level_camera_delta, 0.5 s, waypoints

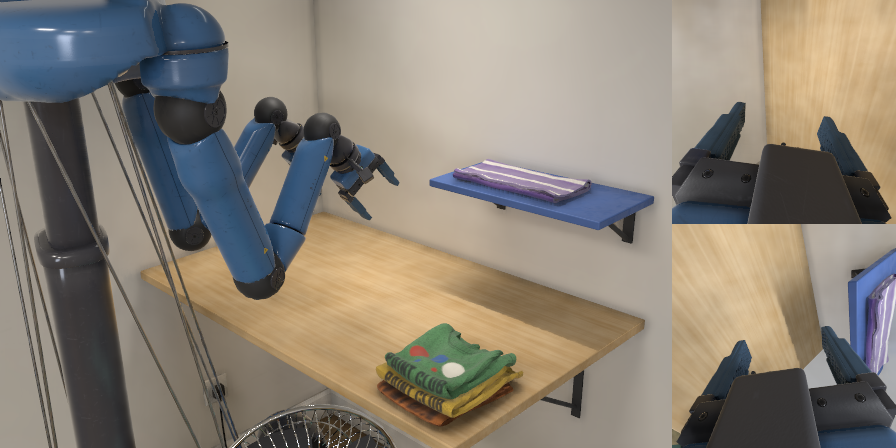R 73 525 1600, 51 77 38, 65 -64 42, 88. L -39 525 1783, 55 77 34, -67 64 -37, 91. Base. Camera 815, -1 34 94, 100 4 0

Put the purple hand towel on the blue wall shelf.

done
